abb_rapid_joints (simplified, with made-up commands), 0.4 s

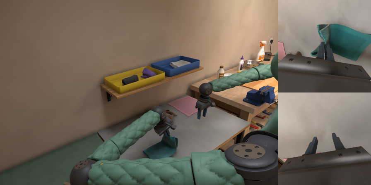R joints 94 63 -107 125 85 -74 62, 619 -280 114, 0 7 -100, 0 100 7, 48. L joints 72 45 -83 122 82 -72 73, 621 46 104, -2 -35 -94, 5 94 -35, 5. Torso joints 654. Camera -49 678 856, 75 -50 -43, -57 -82 -6
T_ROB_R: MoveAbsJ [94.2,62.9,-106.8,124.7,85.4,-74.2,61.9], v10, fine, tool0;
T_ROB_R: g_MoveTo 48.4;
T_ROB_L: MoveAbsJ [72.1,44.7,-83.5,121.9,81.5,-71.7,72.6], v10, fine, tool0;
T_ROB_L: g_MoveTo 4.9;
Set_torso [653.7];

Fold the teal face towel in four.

T_ROB_R: MoveAbsJ [94.2,62.9,-106.9,124.6,85.4,-74.2,61.8], v10, fine, tool0;
T_ROB_L: MoveAbsJ [70.7,48.6,-82.1,122.5,84.5,-66.6,68.1], v60, fine, tool0;
T_ROB_L: g_MoveTo 4.4;
